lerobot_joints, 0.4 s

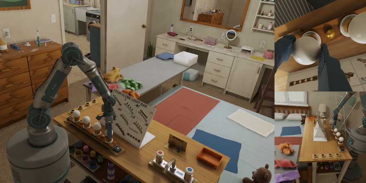R joints 30 24 128 0 28 8, 386 -206 907, -1 0 -100, 61 79 0, 53. Torso joints 187. Base. Camera -485 -1060 1863, 72 52 -46, 62 -78 7
{"j1.pos": 30.1, "j2.pos": 24.2, "j3.pos": 128.2, "j4.pos": -0.2, "j5.pos": 27.8, "j6.pos": 7.7, "grip.pos": 59, "t1.pos": 186.5, "forward.pos": 0.0, "left.pos": 0.0, "turn_left.pos": 0.0}

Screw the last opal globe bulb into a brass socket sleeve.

{"j1.pos": 32.2, "j2.pos": 26.2, "j3.pos": 124.9, "j4.pos": 0.3, "j5.pos": 28.7, "j6.pos": 61.4, "grip.pos": 54, "t1.pos": 186.5, "forward.pos": 0.0, "left.pos": 0.0, "turn_left.pos": 0.0}
